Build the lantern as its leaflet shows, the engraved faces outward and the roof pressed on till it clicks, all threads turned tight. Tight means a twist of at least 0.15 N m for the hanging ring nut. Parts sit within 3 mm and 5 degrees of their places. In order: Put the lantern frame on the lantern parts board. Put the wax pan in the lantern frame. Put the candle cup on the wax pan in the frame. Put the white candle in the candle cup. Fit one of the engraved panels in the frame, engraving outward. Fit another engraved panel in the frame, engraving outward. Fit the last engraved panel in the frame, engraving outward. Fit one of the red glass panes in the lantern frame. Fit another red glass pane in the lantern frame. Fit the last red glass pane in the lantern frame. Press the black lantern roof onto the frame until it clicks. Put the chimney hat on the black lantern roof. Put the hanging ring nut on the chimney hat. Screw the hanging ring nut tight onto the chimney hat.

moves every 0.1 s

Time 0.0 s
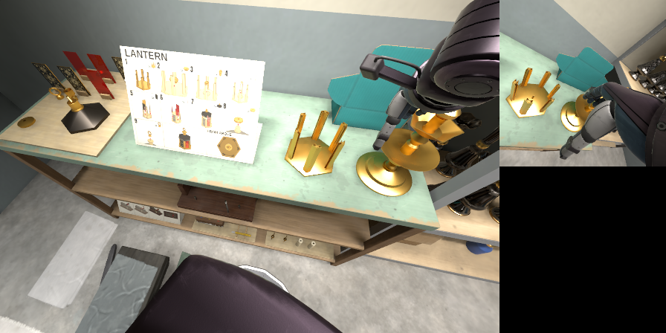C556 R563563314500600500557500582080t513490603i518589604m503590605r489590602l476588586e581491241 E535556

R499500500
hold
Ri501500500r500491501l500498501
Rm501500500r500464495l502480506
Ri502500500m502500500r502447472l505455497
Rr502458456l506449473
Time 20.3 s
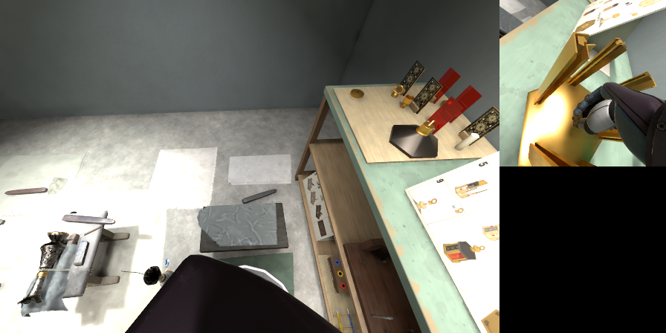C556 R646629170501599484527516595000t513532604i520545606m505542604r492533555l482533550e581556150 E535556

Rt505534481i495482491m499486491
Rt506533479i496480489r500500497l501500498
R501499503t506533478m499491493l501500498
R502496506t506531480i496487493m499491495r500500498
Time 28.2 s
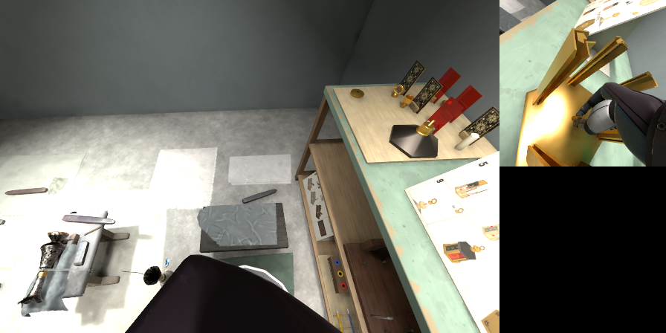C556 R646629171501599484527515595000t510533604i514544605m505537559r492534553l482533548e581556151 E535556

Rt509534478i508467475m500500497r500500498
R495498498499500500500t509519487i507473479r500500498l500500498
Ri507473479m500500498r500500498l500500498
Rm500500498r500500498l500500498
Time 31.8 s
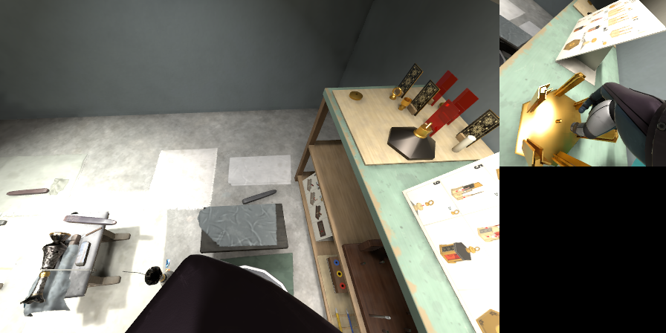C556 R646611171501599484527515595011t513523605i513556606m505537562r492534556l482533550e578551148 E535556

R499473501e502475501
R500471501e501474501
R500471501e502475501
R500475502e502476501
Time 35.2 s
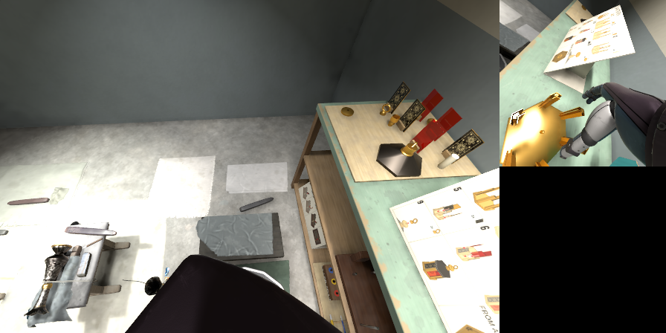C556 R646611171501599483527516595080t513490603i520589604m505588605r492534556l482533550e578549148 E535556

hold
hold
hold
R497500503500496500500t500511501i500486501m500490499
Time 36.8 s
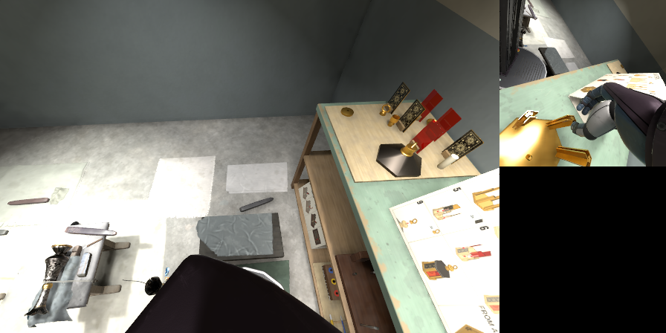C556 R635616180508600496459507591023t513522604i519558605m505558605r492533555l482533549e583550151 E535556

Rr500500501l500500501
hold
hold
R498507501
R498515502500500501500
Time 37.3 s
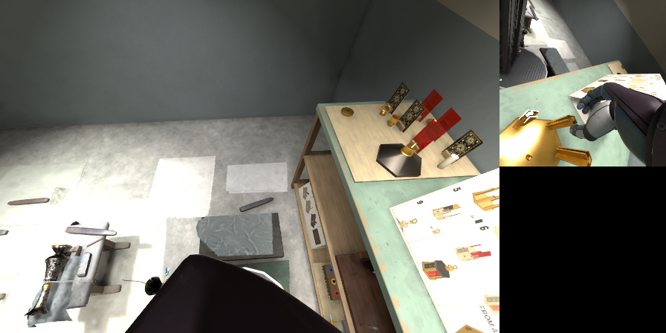C556 R635617180508600496458507591027t512519605i520559605m505559605r492534556l482533550e583550151 E535556

R499521502e511498507
R499523501t500506500i500496500m500495500e511498509
R499521500
R499516501t500506500i500496500m500495500
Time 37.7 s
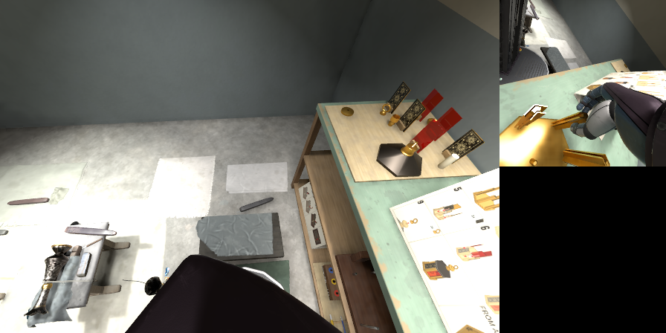C556 R635625180507600496458507591020t512523605i520557605m505556605r492534556l482533550e586549154 E535556

R499508501t500505500i500495500m500495500
Rt500505500m500495500
Rt500505500i500495500m500495500
Rt500505500i500495500m500495500
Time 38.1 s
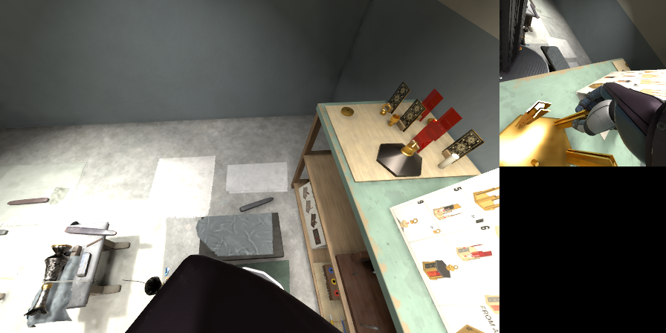C556 R635628180507600496458507591010t513528605i520551605m505550605r492534556l482533550e587550154 E535556

Rt500500499i500495500m500495500
Ri500495500m500495500
Rt500500499i500495500m500500499
Ri500495500m500499499
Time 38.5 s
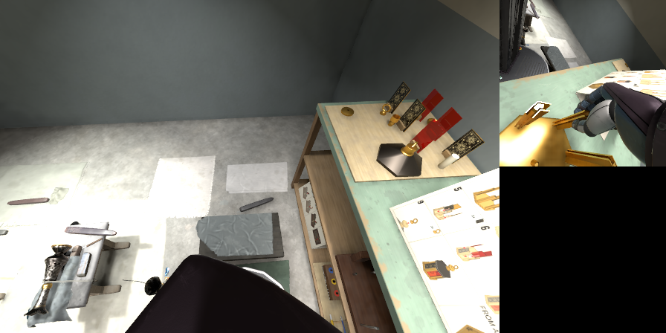C556 R635628180507600496458507591006t512527604i520546606m506547606r492534556l482533550e587550154 E535556

Rt502517495i499494497m499492496r500500499l500500499
R500499501t503527489i497489494m499487494r500500497l501500498
R500496501t504529487i496487493m499486493
R499493501r500500497l501500498
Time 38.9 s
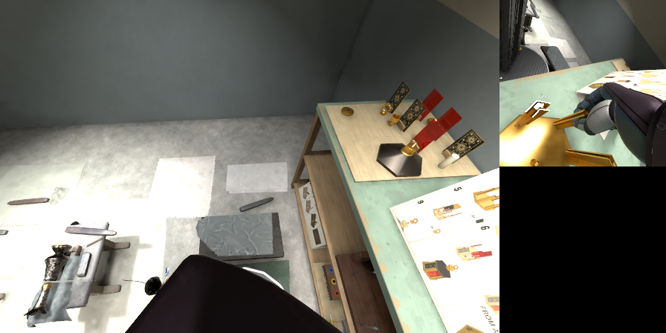C556 R635628180507600496458507591003t513531604i519546605m506546606r492533553l483533548e587550154 E535556

R499491502t504529484i497484492m498484490l500500498
R500489502t507532481i499481490m501483489r500500498l500500498
R499488503t507535478i497480489m501482488r500500498l500500498
R497489503i495482490m499482488r500500498
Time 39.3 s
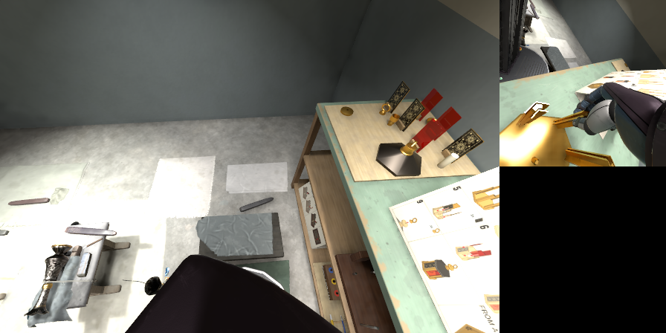C556 R635626180507600496458507591002t513530604i520545605m505545605r492533551l482533546e585549154 E535556

Rt505536477r500500498l500501498
Rr500501498
hold
R498493503
R497493503
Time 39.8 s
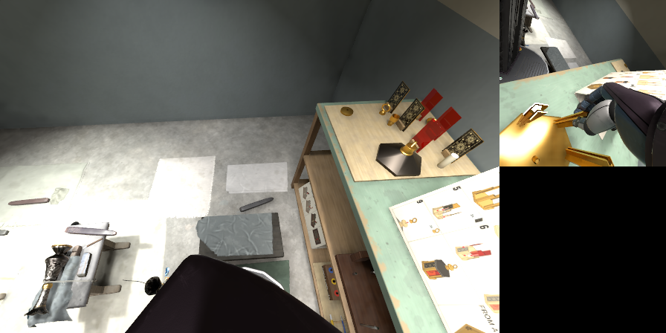C556 R634625180507600496458506591002t513530604i520545605m505545605r492534548l482534544e585549154 E535556

R491493503499496499500r500501499l500501499
R483493504499491500500
R477493504500487500500
R473488503500485500500
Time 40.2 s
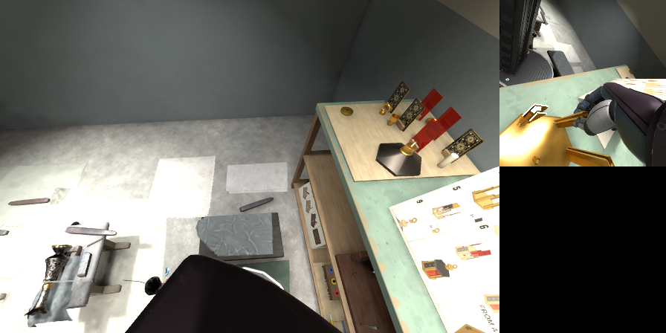C556 R629625180507600497449507586002t513530604i520544605m505545605r492535548l482535543e583548152 E535556

R471488502500484500500r499501499
R471490502500484500500e490489494
R472493500499484499500e493486496
R472493498499485500500e494484497
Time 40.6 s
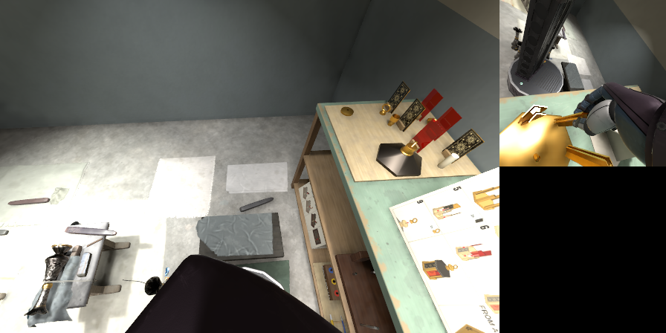C556 R619624180508600499431507572002t513530604i520544605m505545605r491536547l482535543e579545149 E535556

R471493497499485500500e495484498
R471493497500485500500e493487497
R471493497500486499500
R471494497499487499500
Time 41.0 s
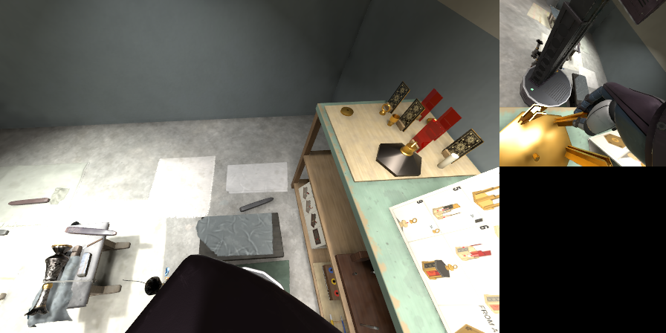C556 R608624178508600501418506556002t513530604i520545605m505545605r491536547l482535543e575540148 E535556

R471494498499489500500
R472494501499491500500
R472494505499494499500
R473493509499497499500
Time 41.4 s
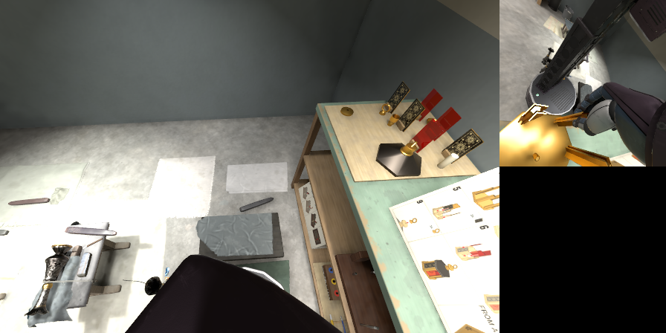C556 R597624178508600502411506545002t513530604i520545605m505545605r491536547l482535543e571537146 E535556

R474493512
R476494512
R482497510
R488499507
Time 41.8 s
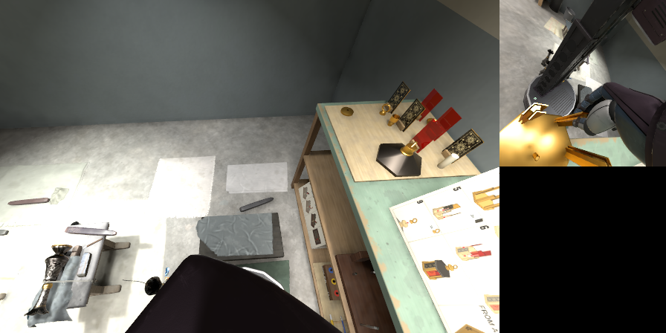C556 R589624182508600502411506544002t513530604i520545605m505545605r491536547l482535543e568535145 E535556

R493501504
R496502503
R497500502
R499498501
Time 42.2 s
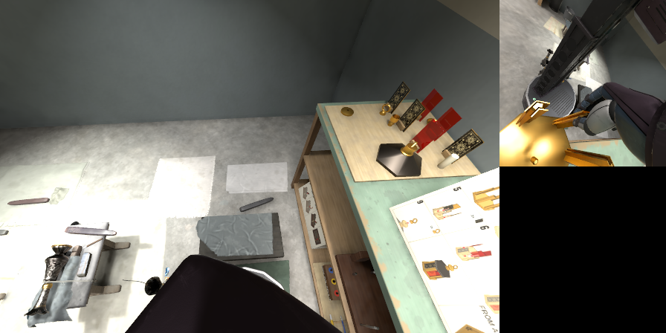C556 R587626182508600502411506544002t513531604i520545605m505545605r491536547l482535543e569535145 E535556

hold
hold
R500499501
R500502501
hold
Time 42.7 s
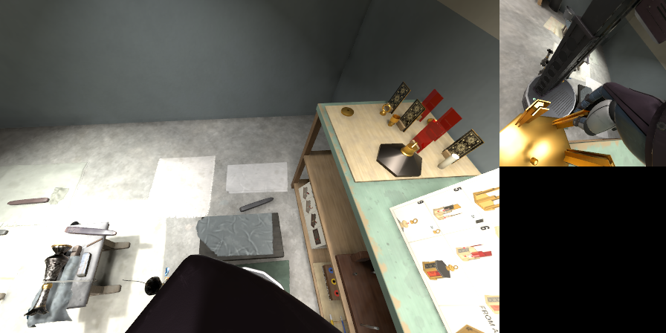C556 R587627182508600502411506544001t513532604i520546605m505546605r491536547l482535543e570536145 E535556

R501499500t505534479m499481487
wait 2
R500500501
R499506501t504526487i497485493m500485491
Rt501510497i499495498m500495498
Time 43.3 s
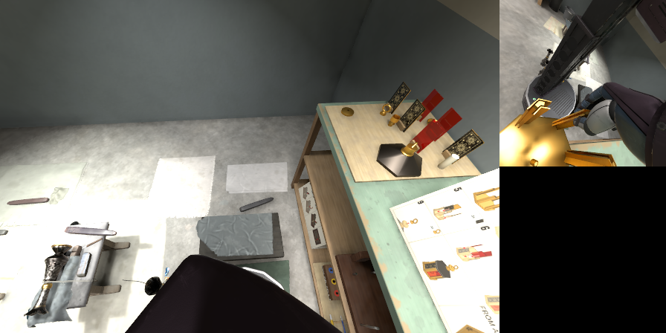C556 R587628182508600502411506544002t513532604i519546605m504546605r491536547l482535543e571536145 E535556

Rt500499500i501501500m500501500
R503501502t501497500i501502500m501503500
Rt500495500i500504500m500505500
Rt500489500i500509499m501511499r500500503l500500501
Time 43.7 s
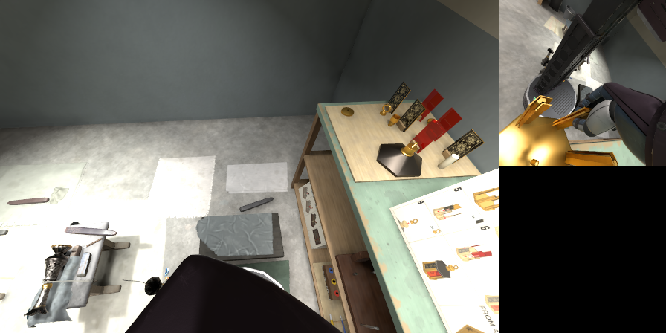C556 R587629182508600501411507544009t513529604i519551606m504550605r491536547l482535543e571536145 E535556

Rt500492501i501509499m501511500r500499503l500498504
Rm501506500r500498506l500499503
Ri500502500m500501500r500500503
Ri500499500m500499500r500500503l501500501
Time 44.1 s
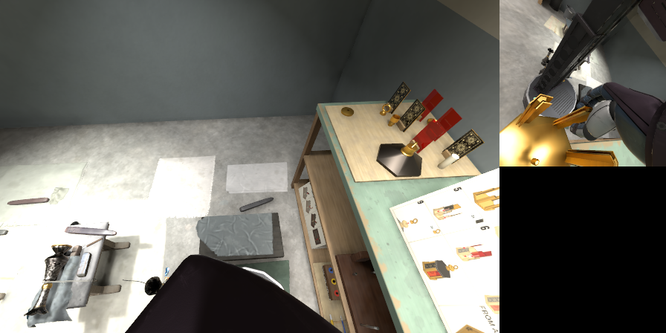C556 R587629182508600501411507544026t513521605i520559605m505559605r491534552l481534546e571536145 E535556

Rm500499500l501500501
Rr500500502l500500501
Rl500500501
Rl500500501
Rr500500501l500500501
Rl500500501
R500496501t500498500i500502500m500502500r500499501
R499489501l501500501
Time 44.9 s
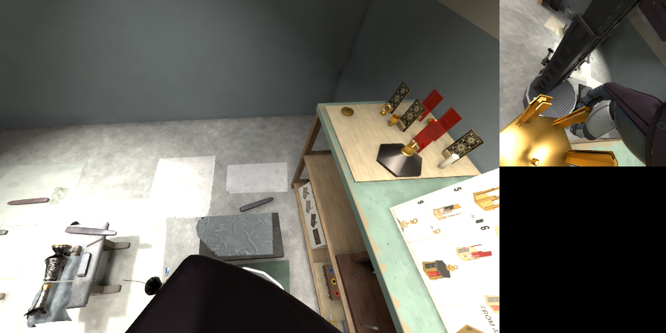C556 R587629182508600501411507544025t513521605i520558605m505558605r491534555l481533549e570536145 E535556

R499479502m500501500
R499469503500501500500
R502471504500507500500l500499501
R506481507501515501500
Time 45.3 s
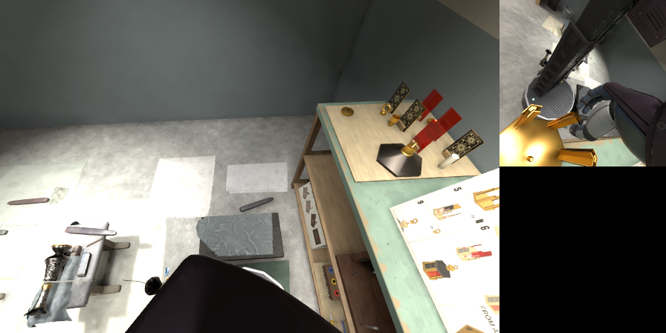C556 R587618183509600501412507547028t513519605i520560605m505560605r491534556l482533550e565531143 E535556

R510492508501522502500
R513497509501525502500
R512499509501525501500
R511499509501525501500
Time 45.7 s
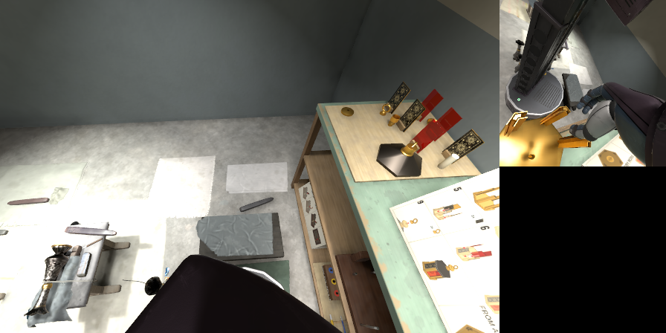C556 R592616186506600500432504573028t513519605i520560605m505560605r491534556l482532550e563532143 E535556

R511499509501525501500
R511499509501525501500
R512499509501525500500
R511499509501525500500
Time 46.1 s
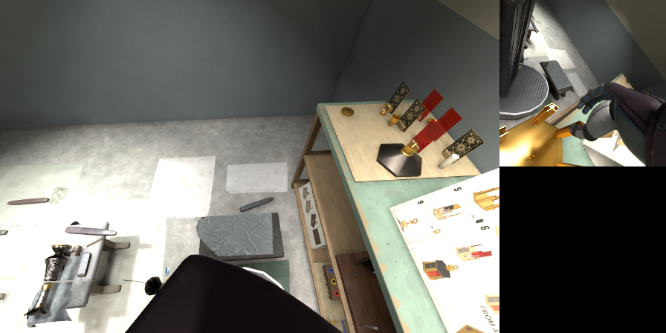C556 R597616189505600499462502592028t513519605i520560605m505560605r491534556l482532550e561532142 E535556

R510499509501523501500
R509499508501520501500
R508499507501517501500
R506499505501512500500
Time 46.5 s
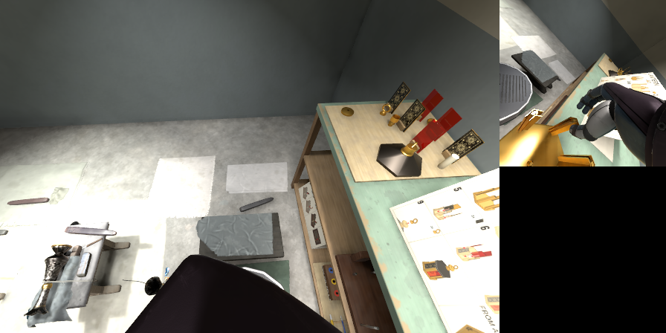C556 R601616192503600499491501600028t513519605i520560605m505560605r491534556l482532550e560531142 E535556

R503499503501507500500
hold
R500500502
hold
hold
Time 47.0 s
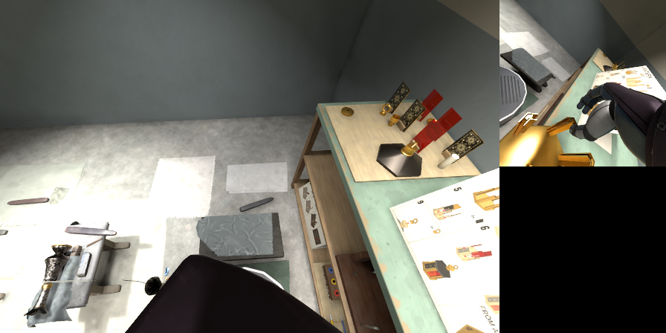C556 R601616192503600500497500600028t513519605i520560605m505560605r491534556l482532550e559531142 E535556

R500507501
R500515501
R500522501
R501524501t500506500i500496500m500495500
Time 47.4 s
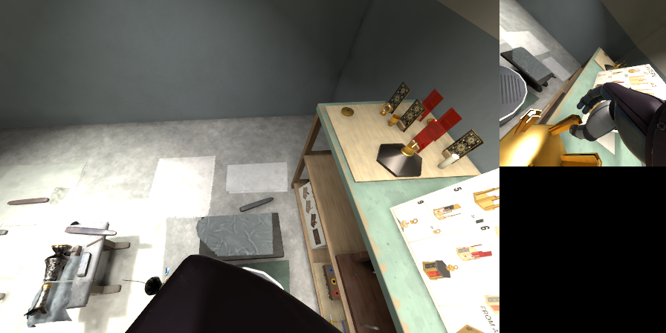C556 R602621192503600500497500600028t513519605i520560605m505560605r491534556l482532550e561534142 E535556

R500522502
R500516502m500495500
R499509502t500505500i500496500m500495500
R499503501t500505500m500495500
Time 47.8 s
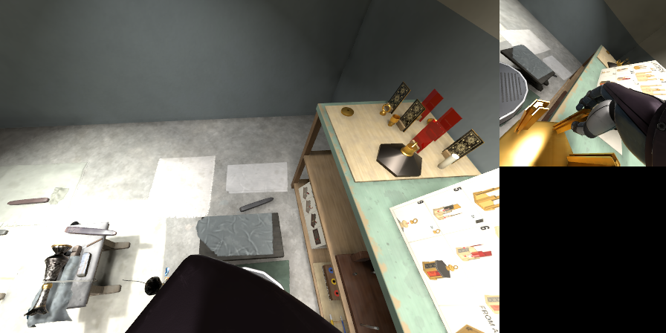C556 R602628192503600500497500600016t513525605i520555605m505553605r491534556l482532550e564539142 E535556

Rt500505500i500496500m500495500
Rt500505500i500496500m500495500
Rt500500499i500496500m500495500
Ri500496500m500495500
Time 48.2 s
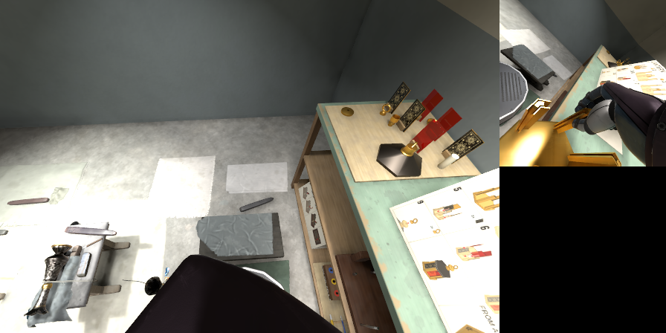C556 R602628192503600500497500600008t513529605i520550605m505548606r491534556l482532550e564539142 E535556

Ri500496500m500500499
Ri500496500m500501499
Rt500499500i500496500
Ri500495500
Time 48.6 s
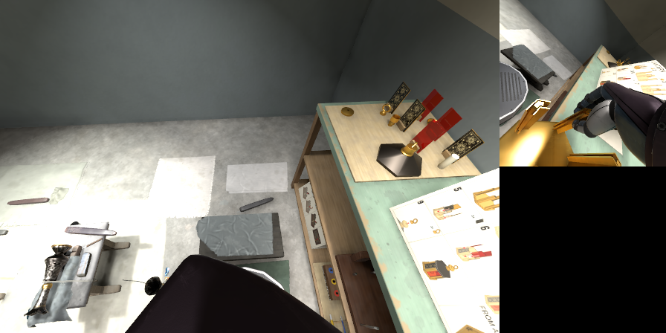C556 R602628192503600500497500600007t512527604i521546605m505548605r491534556l482532550e564539142 E535556

Rt501507499i499497499m500497499
Rt502519493i497492496m499491496r500500498l501500498
hold
Rt503520492i497490495m499491495r500500497
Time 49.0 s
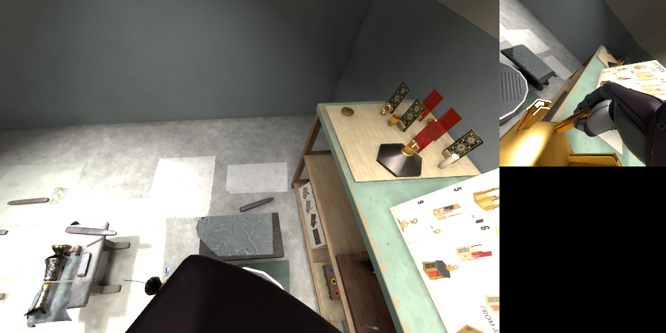C556 R602628192503600500497500600003t512530604i520545605m504546604r491534554l482532549e564539142 E535556

Rt503522490i497487494m500489494l501500498
R500497502t504524489r500500498
R501494502501500501500r500500498l501500498e501498501
R501490503503499502500t504526487i498486493m499487493r500500498l500500498
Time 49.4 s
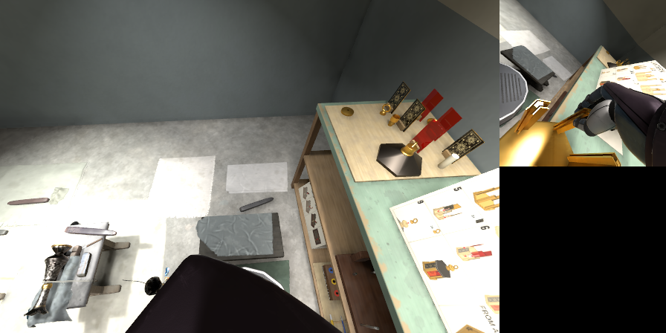C556 R602627192502600501496499600003t512530604i519546605m506546605r492533551l483533546e564539142 E535556

R501487504503499502500t504529484i497484492m498485491r500500498l500500498
R500487508503499502500t505532481i497482490m500485490r500500498l500500498
R499490514t505534479m502487491r500501498l500501498
R499492522i494485492r500501498
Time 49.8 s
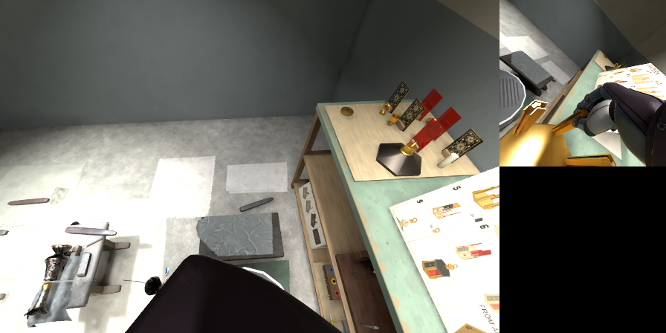C556 R602625196500600505495495600001t513530604i520544604m504543604r492534549l482533544e564539143 E535556

R498493527500499500500m500486491
R497494529
R497494529500499500500
R497494527
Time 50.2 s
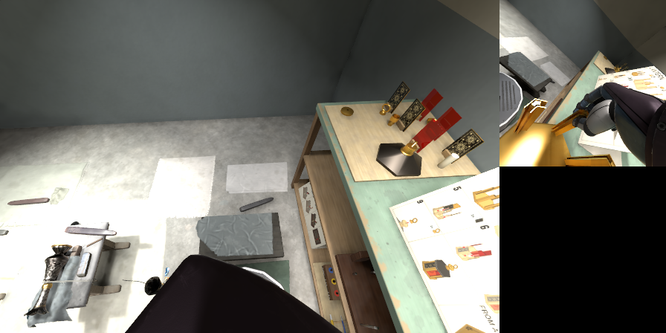C556 R601625205499600505494495600001t514530604i521544605m504544604r492534548l482534543e570538145 E535556

R497494523
R497494517
hold
R498489505
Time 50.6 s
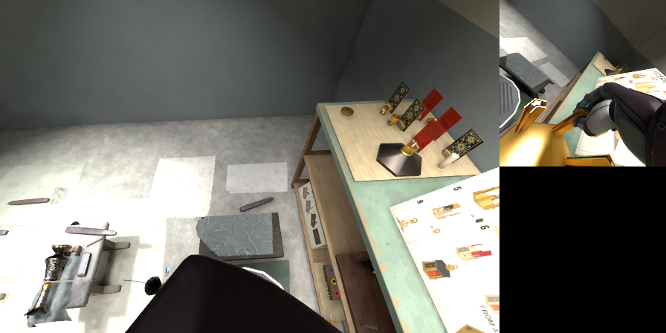C556 R601625210499600505494495600001t514530604i521544605m504544604r492534548l482534543e574537147 E535556

R499490503
hold
hold
Re496504497
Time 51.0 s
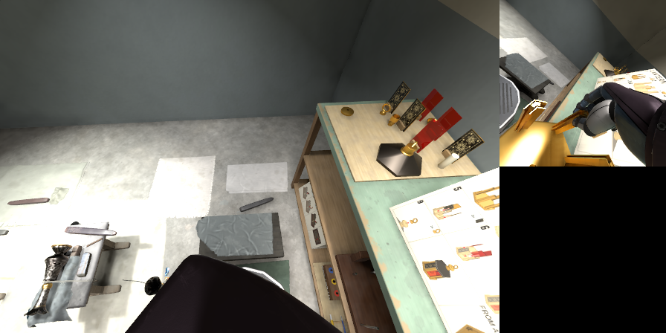C556 R601624210499600505494495600001t514530604i521544605m504544604r492534548l482534543e574537147 E535556

Re490512493
R499494502e487517491
Re485521491
Re484524491
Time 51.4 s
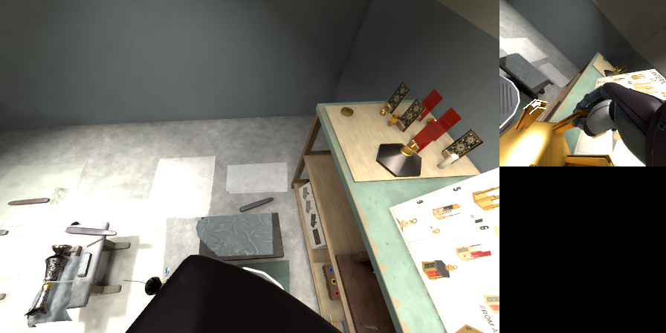C556 R601624210499600505494495600001t514530604i521544605m504544604r492534548l482534543e569543144 E535556

Re485528493
Re489523495
Re491515497
hold
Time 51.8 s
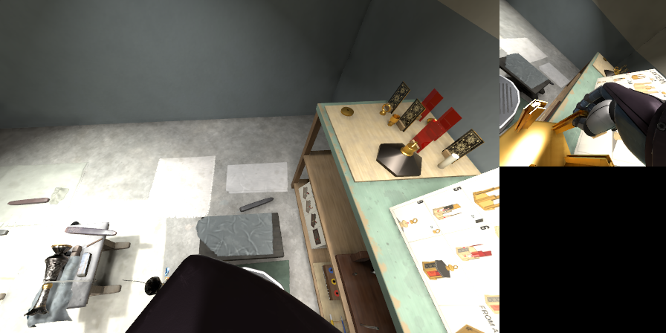C556 R601624210499600505494495600001t514530604i521544605m504544604r492534548l482534543e565551142 E535556

hold
hold
R498495509
R497494517
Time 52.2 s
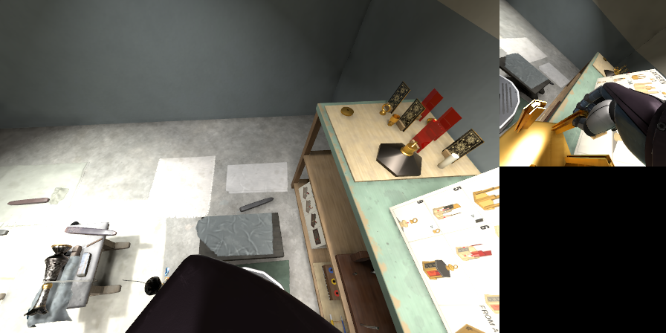C556 R601624211499600505494495600001t514530604i521544605m504544604r492534548l482534543e565552142 E535556

R497494524
R496493528
R497494531
R497494532
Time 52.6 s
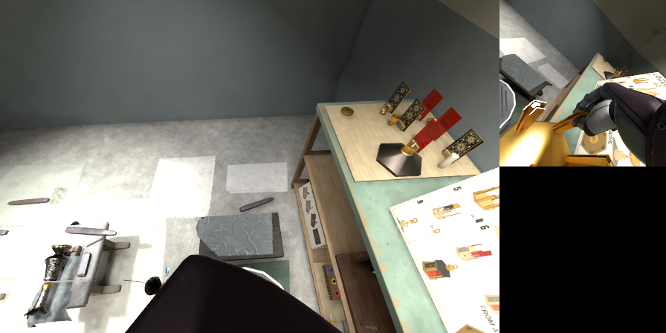C556 R600624221499600505494495600001t514530604i521544605m504544604r492534548l482534543e573550145 E535556

R497494533
R497494533
R496494533
R496493533
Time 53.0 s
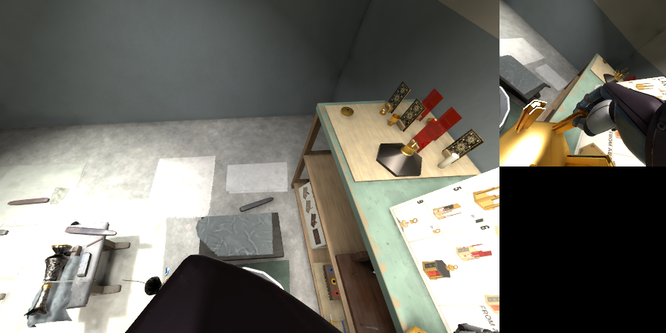C556 R599624234499600505494495600001t514530604i521544605m504544604r492534548l482534543e584549152 E535556

R496493533
R497493531
R497494526
R498494519
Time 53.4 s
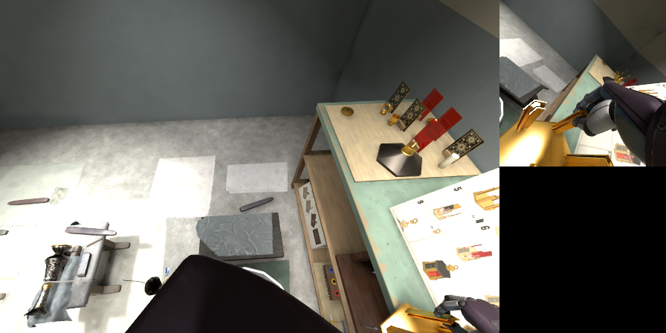C556 R598623244499600505494495600001t514530604i521544605m504544604r492534548l482534543e593550160 E535556

R498494511
R498495505
hold
hold
hold
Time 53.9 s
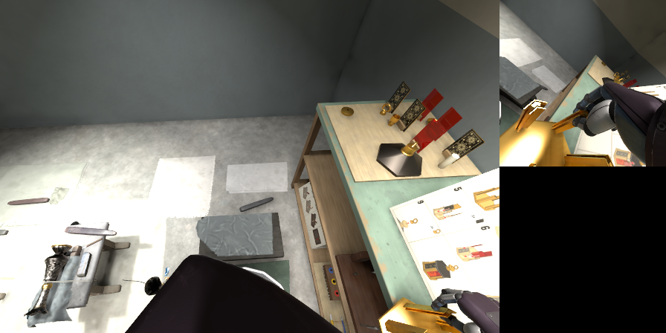C556 R599623246499600505494495600001t514530604i521544605m504544604r492534548l482534543e595551162 E535556

R497495508500499500500
R497494517500498500500
R497493526501497500500
R497493531501497500500
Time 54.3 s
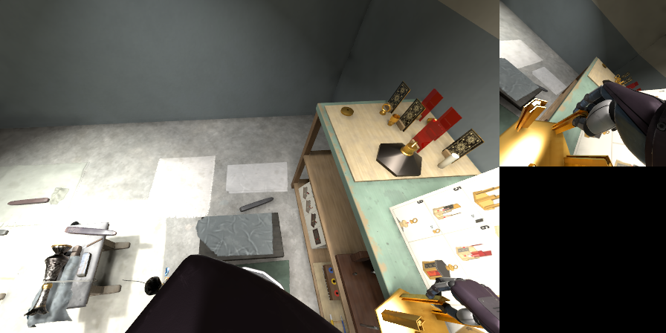C556 R598623252499600506491494599001t514530604i521544605m504544604r492534548l482534543e598551167 E535556

R496493534501497500500
R496493534501497500500
R496493533
R496493531500498499500
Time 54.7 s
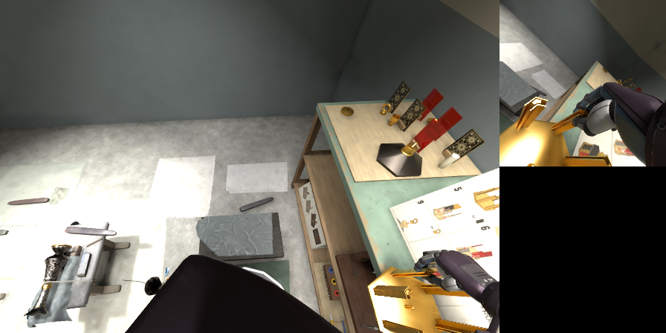C556 R598623265498600507488493599001t514530604i521544605m504544604r492534548l482534543e605553178 E535556

R496492531e514499531
R496493531501499500500e512496529
R496492532
R496493531501500500500
